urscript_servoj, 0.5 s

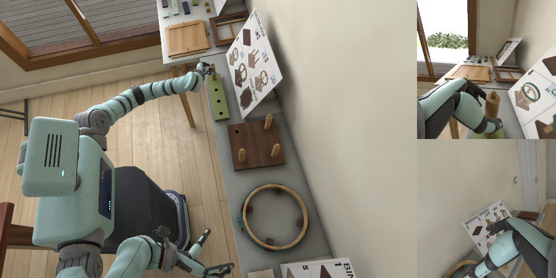R joints 6 132 30 139 -139 78 -30, 469 -247 1176, 78 39 -49, 43 -90 -3, 81, tips 13 -10 103, 18 89 104, 3 90 105. L joints 28 52 -2 96 140 113 -86, 558 558 918, 70 27 -66, 36 -93 0, 27, tips 13 -12 104, 13 -66 105, 5 -37 62. Torso joints 204. Base. Camera 513 -273 1874, -3 44 -90, 98 -15 -10
servoj([0.1009, 2.3061, 0.5209, 2.4261, -2.4188, 1.3614, -0.5167]) # right
rq_move(0) # right
set_thumb([0.013, -0.010, 0.103]) # right
set_index([0.018, 0.089, 0.104]) # right
set_middle([0.003, 0.090, 0.105]) # right
servoj([0.4922, 0.9124, -0.0350, 1.6797, 2.4433, 1.9769, -1.4951]) # left
rq_move(171) # left
set_thumb([0.013, -0.012, 0.104]) # left
set_index([0.013, -0.066, 0.105]) # left
set_middle([0.005, -0.037, 0.062]) # left
set_torso([0.204])
set_base([0.000, 0.000, 0.0000])

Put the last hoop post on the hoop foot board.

servoj([0.4928, 0.9088, -0.0350, 1.6768, 2.4422, 1.9706, -1.4913]) # left
rq_move(195) # left
set_thumb([0.013, -0.017, 0.104]) # left
set_index([0.013, -0.061, 0.105]) # left
